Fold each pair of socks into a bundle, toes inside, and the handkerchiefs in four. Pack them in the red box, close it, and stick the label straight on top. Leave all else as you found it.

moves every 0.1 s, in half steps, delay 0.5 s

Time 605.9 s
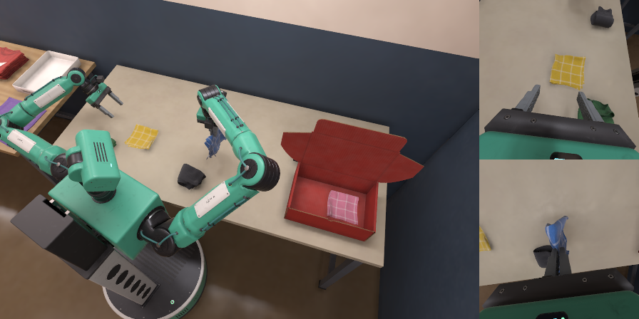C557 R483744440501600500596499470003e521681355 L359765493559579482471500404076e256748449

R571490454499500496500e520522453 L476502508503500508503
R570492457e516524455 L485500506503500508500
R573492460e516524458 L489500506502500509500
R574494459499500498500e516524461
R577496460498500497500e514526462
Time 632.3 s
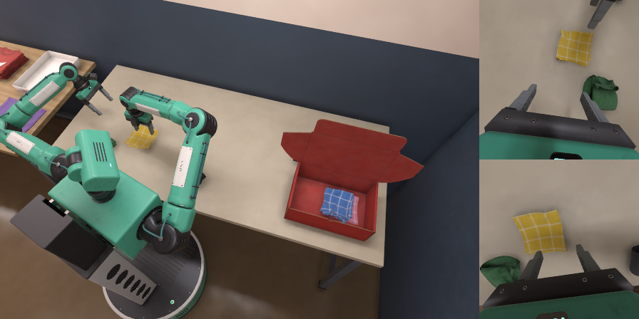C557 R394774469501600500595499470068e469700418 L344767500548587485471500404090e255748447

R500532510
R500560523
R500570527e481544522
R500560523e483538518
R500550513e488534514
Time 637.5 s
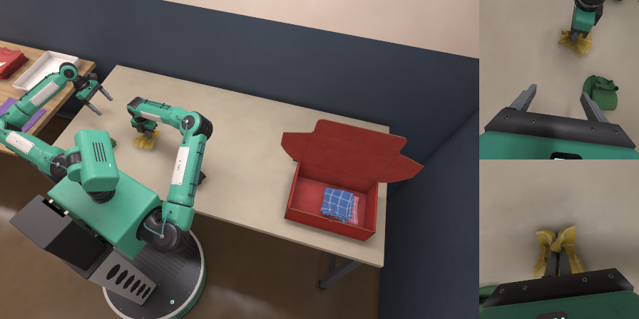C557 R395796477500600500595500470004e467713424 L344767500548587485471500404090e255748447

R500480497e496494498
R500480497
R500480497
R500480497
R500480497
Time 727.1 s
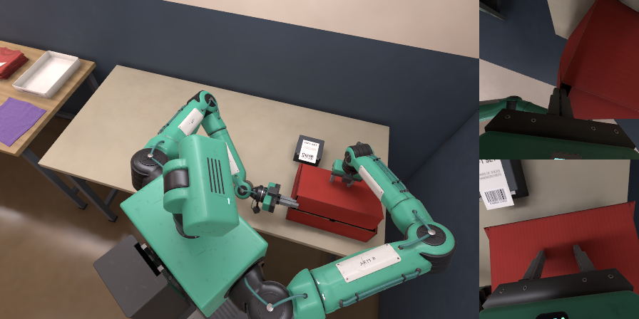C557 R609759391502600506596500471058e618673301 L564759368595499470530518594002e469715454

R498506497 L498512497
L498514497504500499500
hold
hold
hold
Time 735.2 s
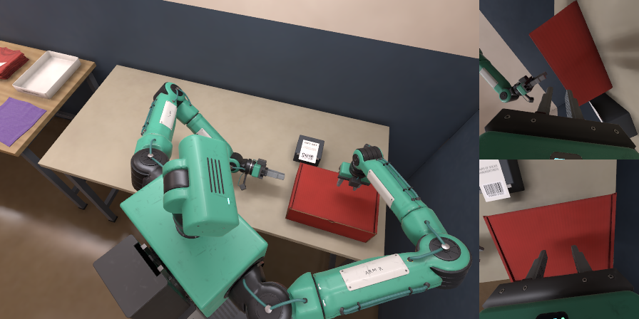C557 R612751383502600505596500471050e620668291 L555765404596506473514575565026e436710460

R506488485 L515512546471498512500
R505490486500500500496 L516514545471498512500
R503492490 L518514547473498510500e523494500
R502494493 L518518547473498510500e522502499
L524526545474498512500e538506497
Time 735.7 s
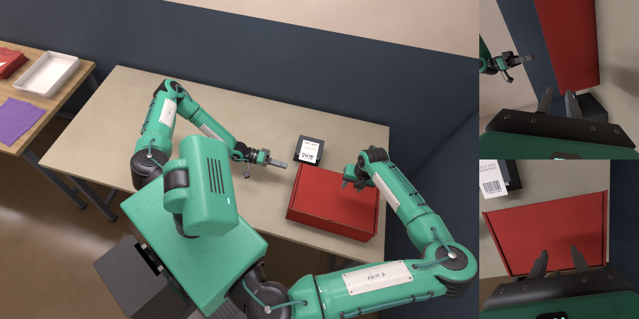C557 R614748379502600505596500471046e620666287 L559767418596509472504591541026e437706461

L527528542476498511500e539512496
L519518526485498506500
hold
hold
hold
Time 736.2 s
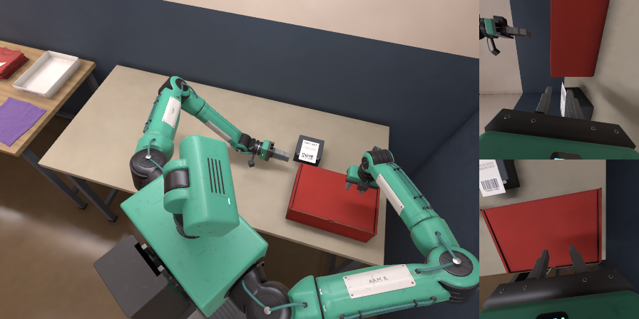C557 R615745376502600505596500471042e620665284 L564772432595511471494599516029e443704461

L499498498
hold
R500500497
hold
L499498498
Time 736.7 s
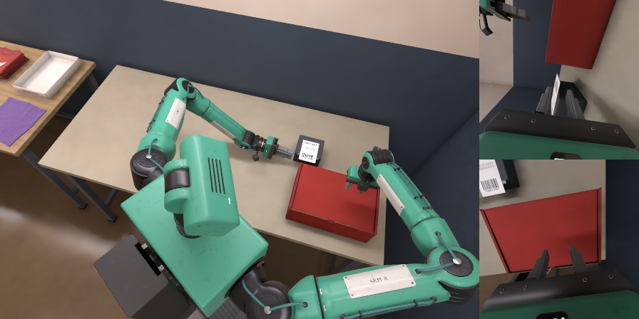C557 R616745376502600505596500471042e620665284 L568776438595512471488599504029e448706460

hold
hold
L521502492500500500495
L545504486
L555506484500500500496
L552504483500500500493
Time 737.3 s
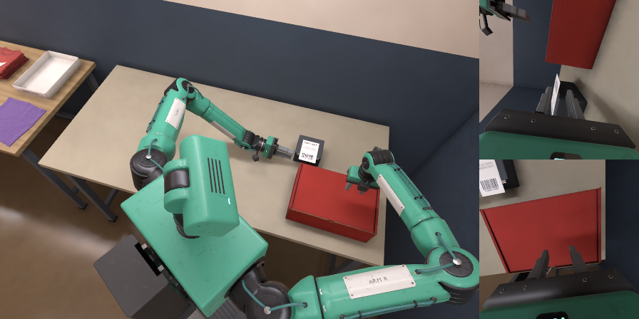C557 R616746376502600505596500471042e620665284 L568776438595512471488599504029e448706460

L541504484500500500496
L529502488
L514500495
L503498498
hold
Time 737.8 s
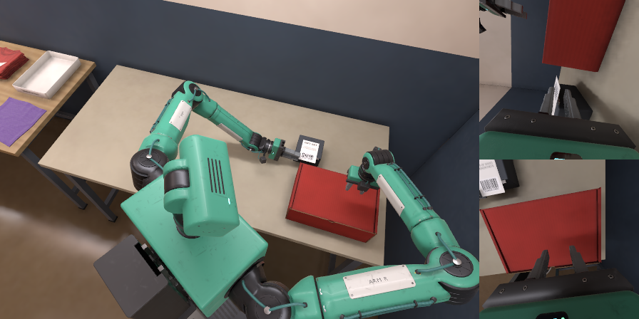C557 R616746376502600505596500471042e620665284 L577777435595512471488599504017e455708459

L499496498500500500494
hold
L499498498500500500497
hold
L497502500500500500497
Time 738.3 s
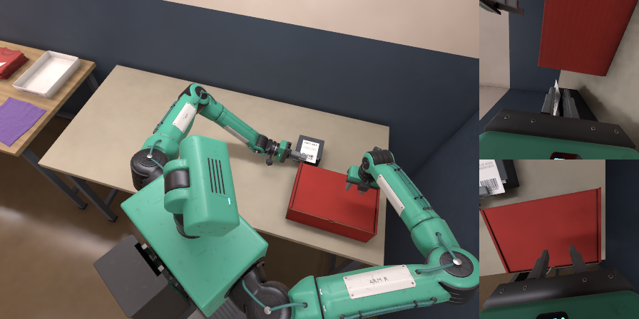C557 R616746376502600505596500471042e620665284 L583778433595512471488599504016e461710457

hold
hold
hold
L496498498
L496490498
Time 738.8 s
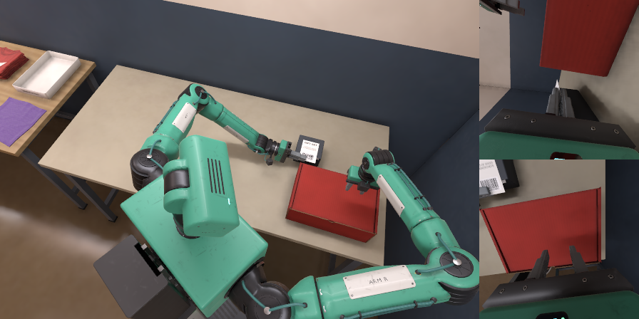C557 R616745376502600505596500471042e620665284 L583777433595511471489599504001e461710457

L496482495
L496476495
L496476495
L499480498
L499486498
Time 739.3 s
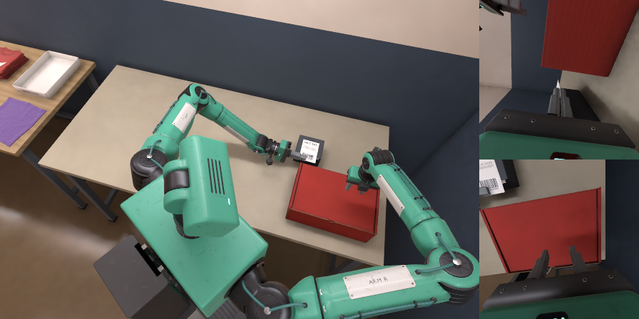C557 R616746376502600505596500471042e620665284 L583777433595511471489599504000e460710457

hold
hold
L499498498
hold
hold
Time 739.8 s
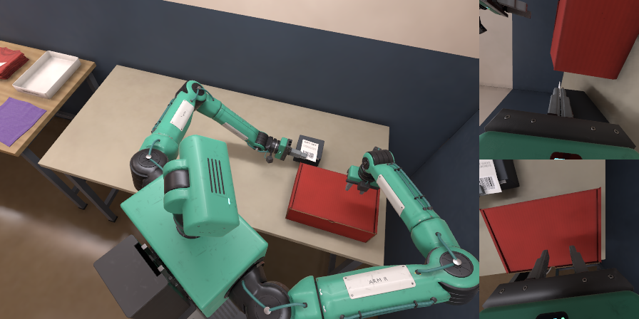C557 R616745376502600505596500471042e620665284 L582772433595512471488599504000e458707459

hold
L498498497
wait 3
L499480498
L499462496499500496500
L498452491
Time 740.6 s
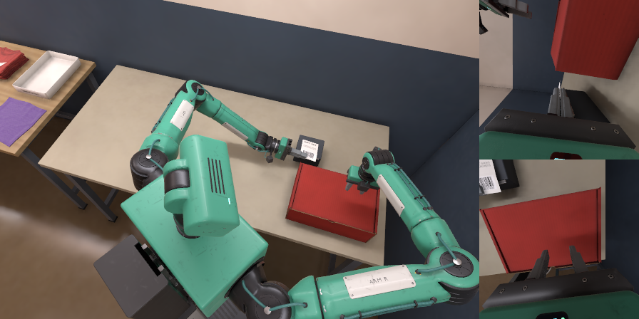C557 R616746376502600505596500471042e620665284 L582772433595512471489599503000e458707459

L498452487499500496500
L498450484498500494500
L499450478497500492500
L498446471498500494500
L497448470498500494500
L497466480
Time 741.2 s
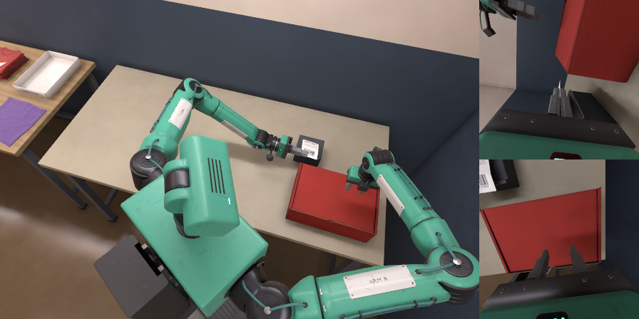C557 R616746376502600505596500471042e620665284 L582765432595510471490599503000e456704459

hold
L499498498
hold
R499498498500498500497 L499498496
R497496500500486500500 L500498483
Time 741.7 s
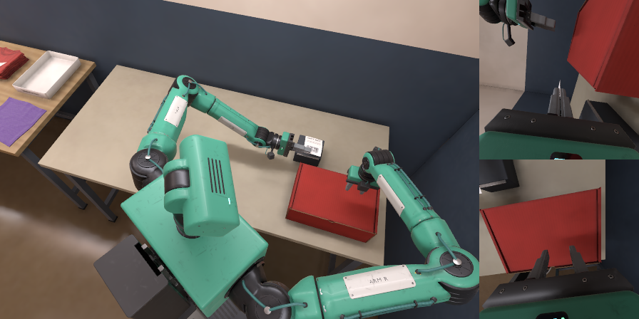C557 R616746376502600505596500471042e620665284 L582752426596504471496600501000e451702460

R497492502499474498500 L499498468e510508497
R498492504499468498497 L500498463
R496492505499468498494 L501498462500500497500
R495494506499468498500 L501500462
R493492508502468499500 L500500460
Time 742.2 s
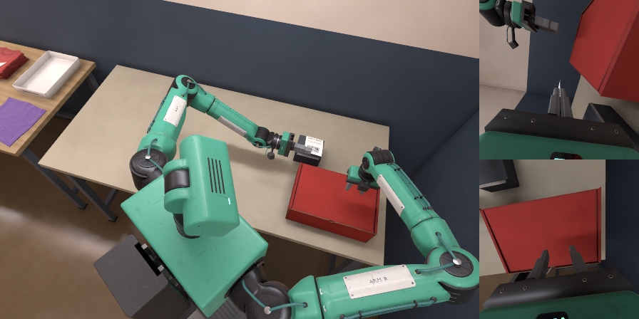C557 R616746376502600505596500471039e620665284 L582750425596504471496600501000e451702460

R492492509502468499500e498500514 L498498461
R492494509499468498495e496496518 L496500461
R492496509499468498500 L496498461
R492498509499468498497 L498500461499502498500
R487498510500468497500 L499500458
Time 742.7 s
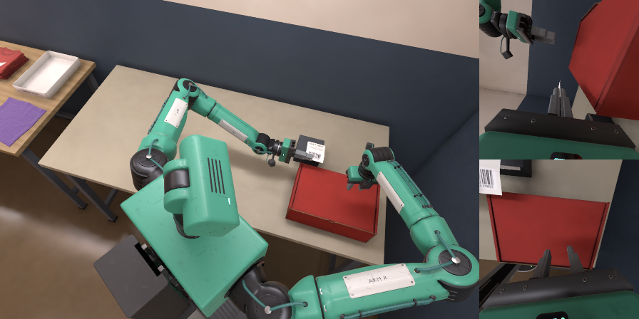C557 R615744378501600504600499499033e620666285 L583751417596503471497600501000e452706460

R483498510500468497500 L498500457
R480498513500468500500 L495498454
R476498515500468500495 L494500455e524502495
R474500515499470498500 L494502455e524502495
R470498517499470498500 L495500454
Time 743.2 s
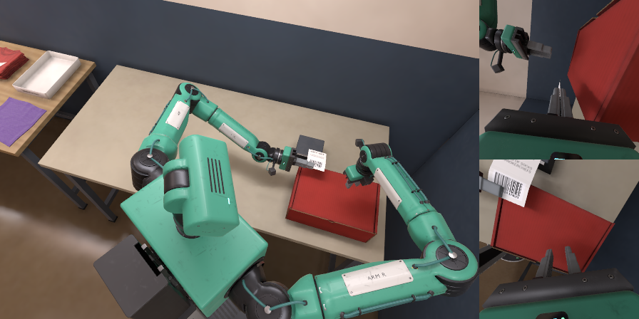C557 R613743381501600504596498529025e620666288 L582751407595502470498600501000e454710459

R467498520502468499500e493500528 L495502456
R466498518502468499495e492496526 L494502459500502497500
R466500515499468498500 L494504462
R468500517499468498495 L495504466
R469502518500470500500 L496504471
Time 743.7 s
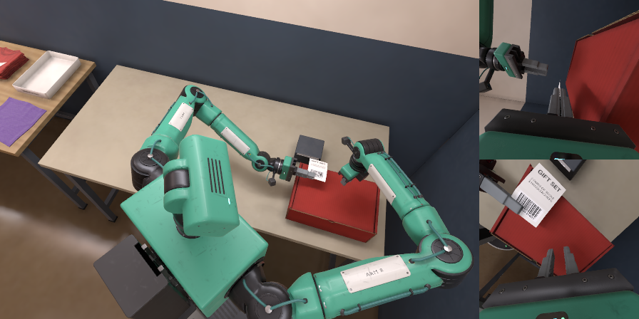C557 R608743385501600504583497556020e619667292 L582752395595502470498600500000e459712457

R469504516500470500497 L494504475
R468510514502470499500 L493506478
R465514516502470499497 L496508478
R465514516499472498500 L497510482
R466514515499474498500e490508530 L496508485
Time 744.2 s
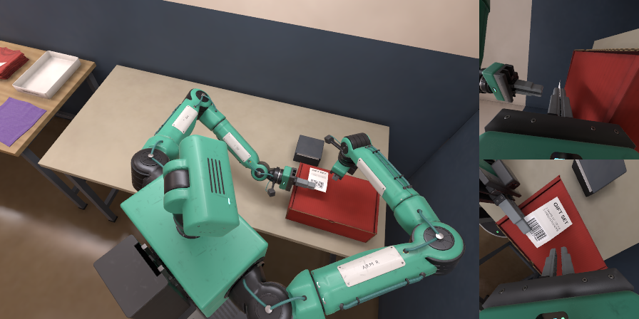C557 R600744390501600503562497578010e617667299 L581753385595501469499600500000e463715455

R479510508500482500500e493504520 L497504492
hold
hold
hold
hold
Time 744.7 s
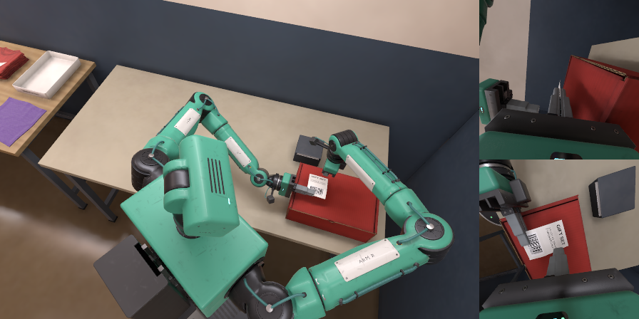C557 R591747395501600503538497592000e615669306 L580756379595501469499600500000e466718454

hold
R497496500
hold
R498498497
hold
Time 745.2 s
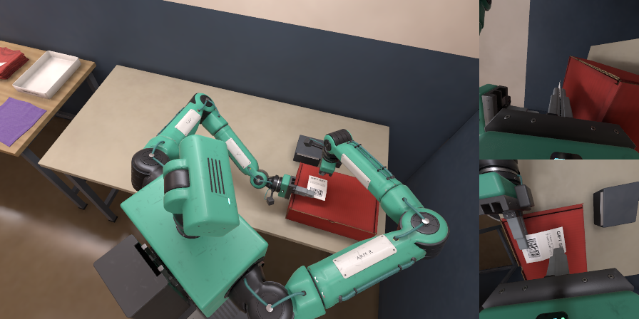C557 R589748396501600503530497595000e615669308 L580756378595501469499600500000e466719453

hold
R502506499 L502506499e508500497
R503514498 L504514499
R503522498 L506516498
R503524498 L503516498
R500528497 L502516499
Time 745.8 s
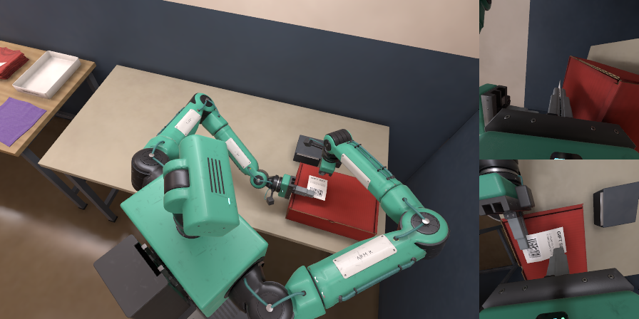C557 R588748396501600503531497595000e615669308 L580756378595501469499600500000e466719453

R499532496 L499514498
R500536497 L499512498
R500534500 L499510498
R497532500
R499528498
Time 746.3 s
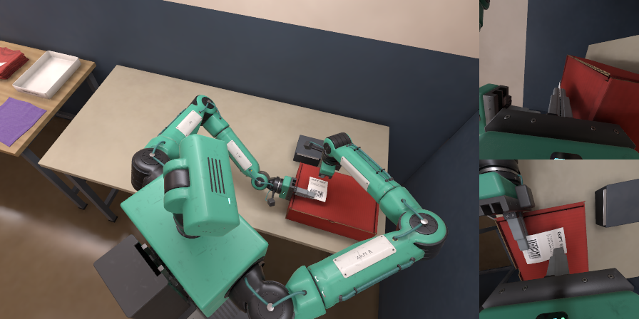C557 R590753396501600503530497595000e615672309 L581760378595501469499600500000e467720452

R499526498e498510507
R498522497
R499516498
R499512498
R499508498
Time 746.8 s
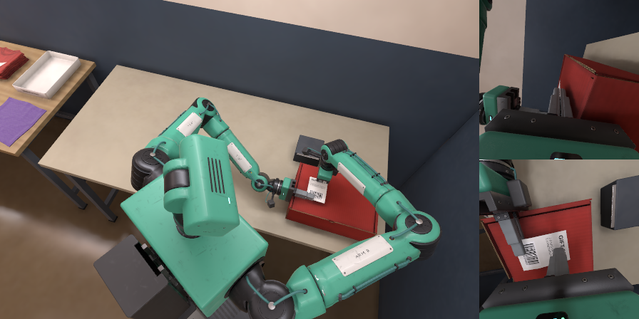C557 R590763396501600503530497595000e615678310 L581763378595501469499600500000e467723452

R499504498
R499502498
hold
hold
L499492498500500500514
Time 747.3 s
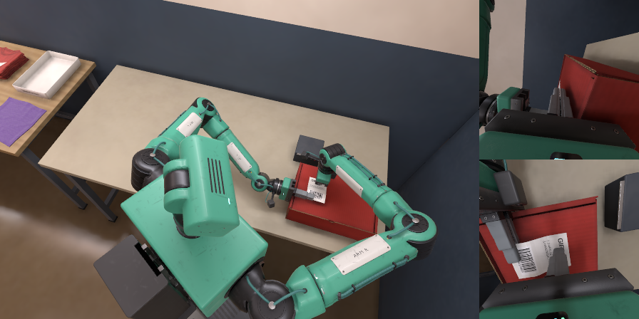C557 R590768396501600503530497595000e615680311 L581763378595501469499600500000e467723452

L494486499
L480488503e488488507
L462496509e471490512
L445496514e454492515
L433498518500500500503e440492517
L432496516e436492515
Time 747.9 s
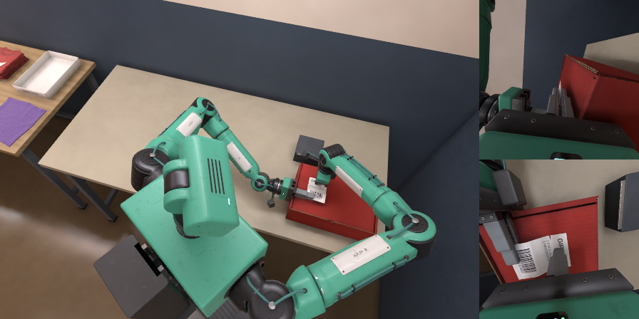C557 R590768396501600503530497595000e615680311 L581762378595501469499600500013e467723452

L436494515500500500503e438494511
L439490516e441486512
L438490514500500500517e440484510
L438488514e439482508
L438488514500500503516
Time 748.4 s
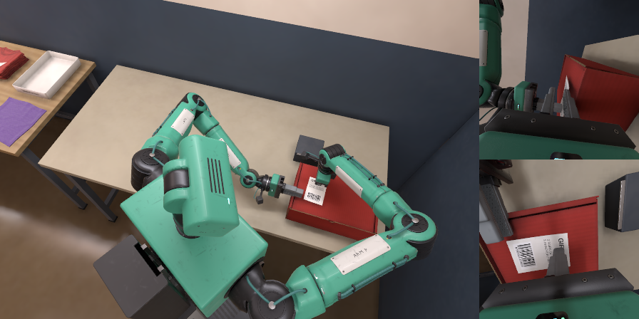C557 R590768396501600503530497595000e615680311 L568761382595501469499600501017e457720455

L438484514501500504500
L437480512502500506516
L437478512504500505500
L441480512502502503500e433466498
L465486506
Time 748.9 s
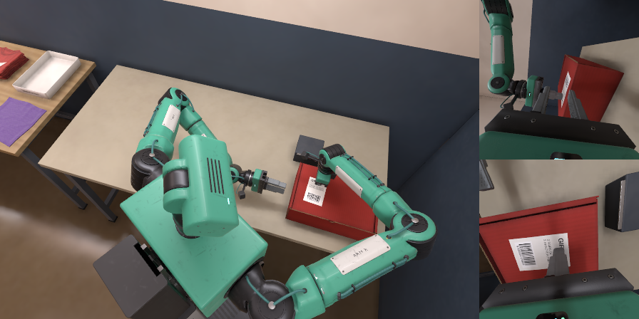C557 R590768396501600503530497595000e615680311 L551759386595502470498600500048e440716458

hold
L500498497
hold
hold
hold
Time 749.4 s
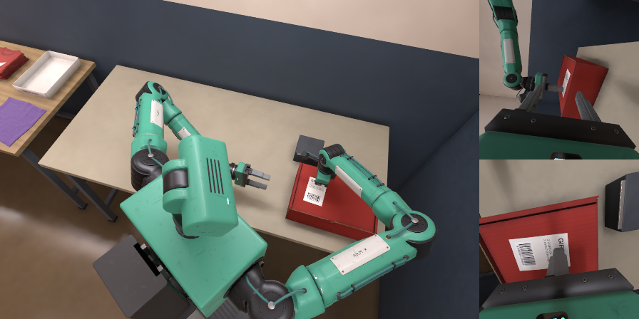C557 R590768396501600503530497595000e615680311 L535755390595507470494600502070e420708458

R499500498500496500500
hold
R499500498502496499500
R499500498503494500500
R499500498501494502500
hold
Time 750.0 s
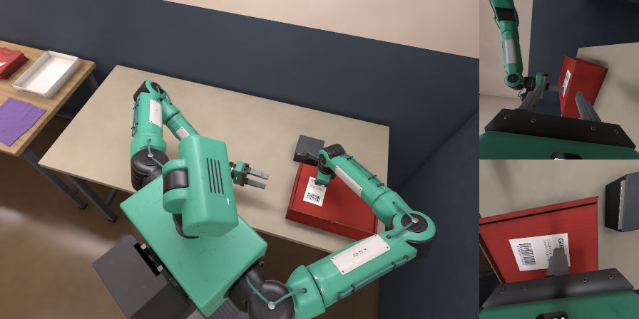C557 R590768396501600503530497595000e615680311 L534754390595506469494600502070e418707458

hold
R498492501500506500500
R496484505500512500500
R501486512502510499500
R505494516
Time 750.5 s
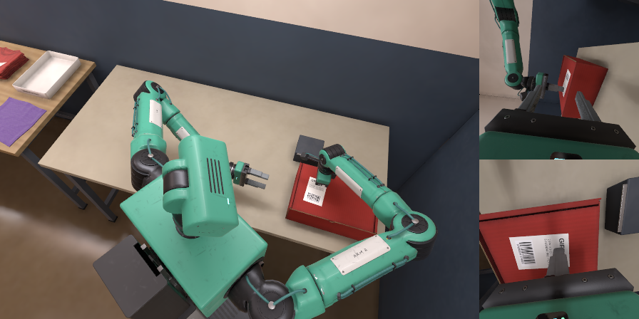C557 R590768396501600503526497597000e615680311 L534754390595506469494600502070e418707458

R504502512
R502508503
R500510497
R499510496
hold
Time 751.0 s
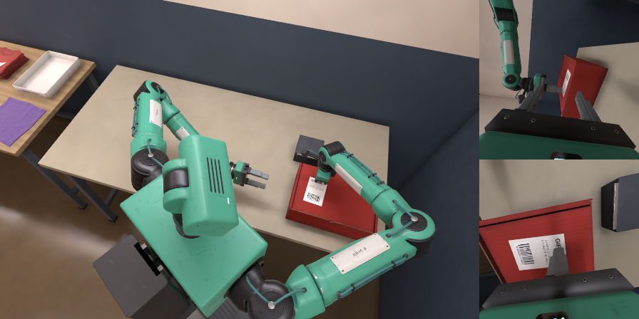C557 R590767398501600503532496595000e615680312 L534754390595506469494600502070e418707458

R499502496
R498494491
R495486484
R488486464
R482494449e512484469
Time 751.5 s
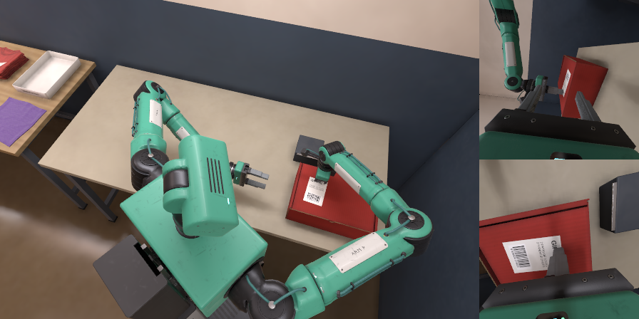C557 R590768399501600504532496595000e614681313 L534754390595506469494600502070e418707458

R486502461e507494482
R494508485e502504496
R499512498
R500510500
R500504497
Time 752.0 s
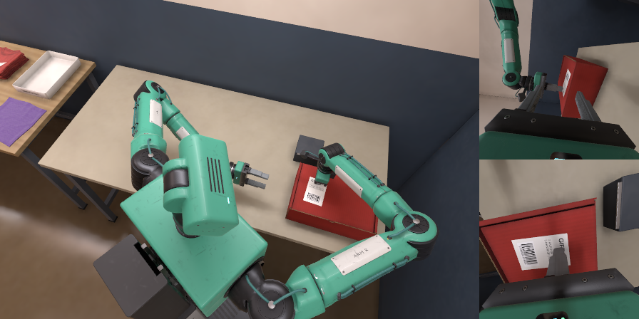C557 R588767394501600504532496595000e615680310 L534754390595506469494600502070e418707458

R499502496
R498492494
R496484488
R493486478
R489496468
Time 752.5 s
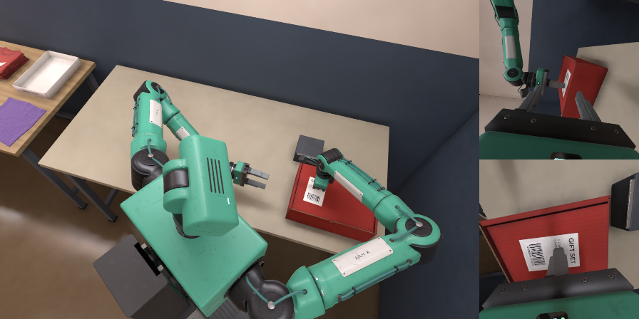C557 R587769391501600504532496595000e616679308 L534754390595506469494600502070e418708458

R492504476
R498508491
R499510498
R499510498
hold
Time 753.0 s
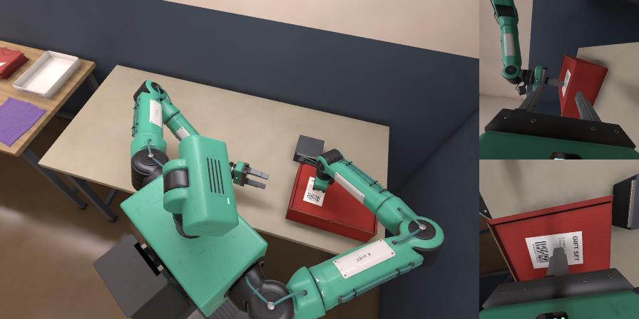C557 R586767388501600504532496595000e617678306 L534754390595506469494600502070e418708458

hold
R498492494
R497484490
R493486478
R489494468
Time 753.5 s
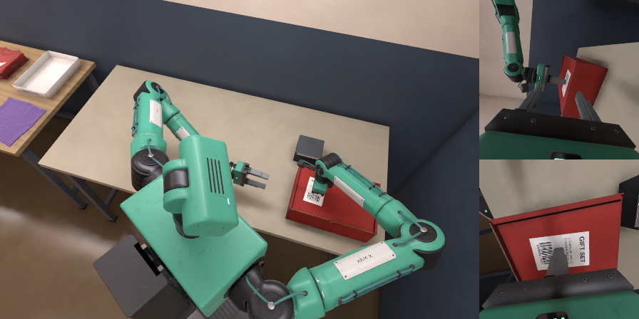C557 R585769386501600504532496595000e618679304 L534754390595506469494600502070e418707458

R490504477e502498493
R497508492e500500503
R499510498
R500510497
R500506497
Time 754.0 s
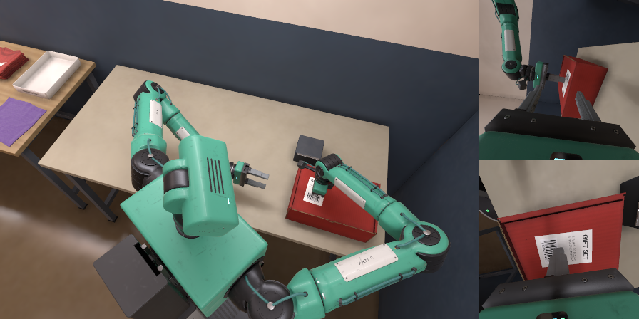C557 R584767383501600504532496595000e618678302 L534754390595506469494600502070e418708458

R500500497
R498492494
R497484490
R492486476
R488494467
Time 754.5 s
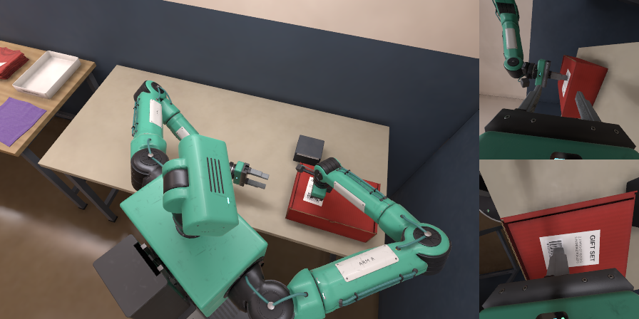C557 R584769382501600504532496595000e619678301 L534754390595506469494600502070e418707458

R491502474
R497508490
R500512497
R499510498
R499506498
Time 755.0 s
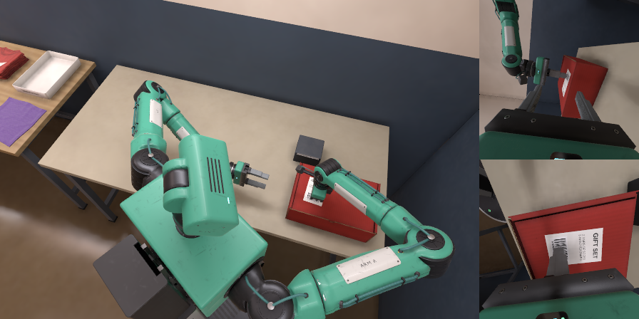C557 R583767378501600504532496595000e619677299 L534754390595506469494600502070e418707458

hold
hold
hold
R500470497e499480496
R504438495500500500517e499464486 L499498498501500502507
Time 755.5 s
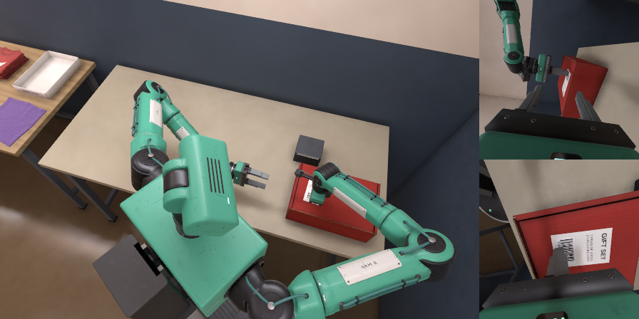C557 R582769376501600504532496595000e620678298 L535754390595506469494600502070e418707458

R509422496e500460477 L497496500
R511422494500500500532e499464478 L496494501501500502514
R516422495e499466478 L494488505
R521424494498500501517e499466476 L490486507501500502521
R522422493e498466474 L487484510
R522420493500498500529e496468475 L487484510498500501520
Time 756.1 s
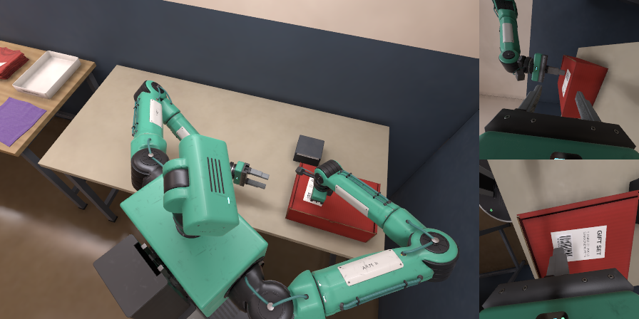C557 R582763376501600504532496595001e620674296 L535754390595507469494600502070e418707458

R523420490e496470475 L484484509500500503500
R523420490500500500538e494470479 L483482510501500502510
R521420492e494472479 L480482513501500502500
R520424493e494476485 L480482513
R511452494e496484491 L488486507
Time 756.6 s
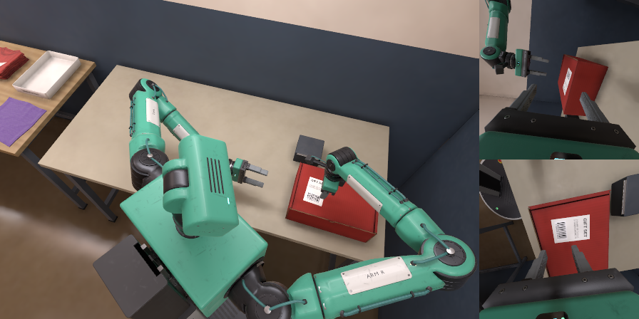C557 R587742375501600503532497595050e619664289 L533752392595508469492600503091e414704458

R504484495
hold
R502500499
hold
hold
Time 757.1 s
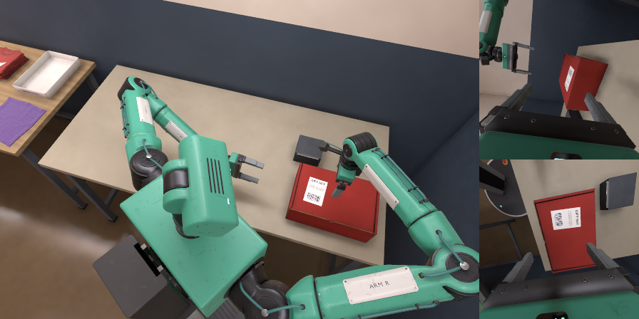C557 R593721374501600504531496595109e618656283 L528747396595510469490599503110e405700456

hold
hold
hold
hold
hold
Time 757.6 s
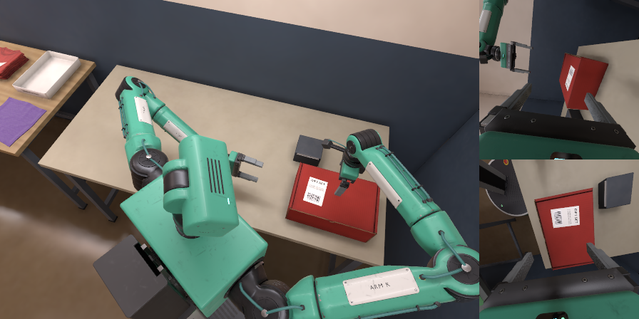C557 R594719374501600503531497595109e618655282 L527747397595510469490599503110e404700455

hold
hold
hold
hold
hold
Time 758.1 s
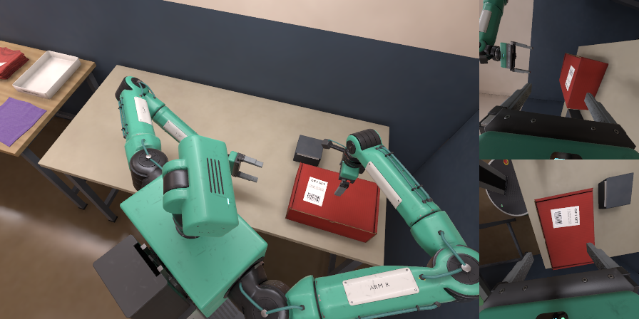C557 R594719374501600503531496595109e618655282 L527747397595510469490599503110e404700455

hold
hold
hold
hold
hold
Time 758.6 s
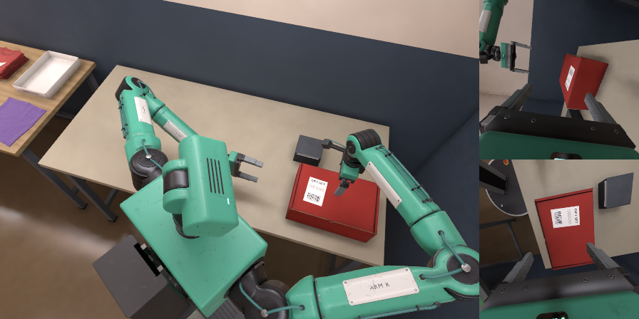C557 R594719374501600503531496595109e618655282 L527747397595510469490599503110e404700455

done
